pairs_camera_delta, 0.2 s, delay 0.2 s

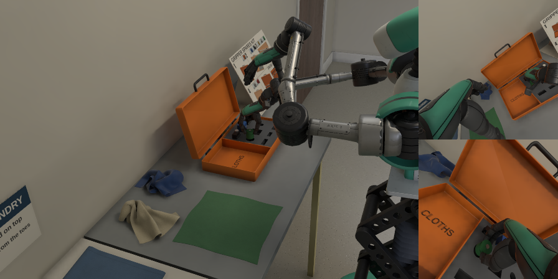R 165 -35 1923, 4 86 51, -94 -14 32, 22, tips 15 27 124, 23 65 125, 6 64 125, -10 43 56, -22 42 51. L 190 -191 1572, 6 85 52, 91 17 -38, 96, tips 15 12 123, 21 -106 124, 4 -106 125, -13 -107 122, -28 -104 102. Base. Camera 1838, -6 -86 -51

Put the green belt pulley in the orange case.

R: position x=+1 y=+5 z=+3 rotation rx=+1.4 ry=+0.2 rz=-0.4 grip=-15 thumb thumb_x=+1 thumb_y=+12 thumb_z=-3 index index_x=-1 index_y=-5 index_z=-1 middle middle_x=+0 middle_y=-6 middle_z=-2 ring ring_x=+0 ring_y=+0 ring_z=+0 little little_x=+1 little_y=-1 little_z=+0 | L: position x=+0 y=+0 z=+0
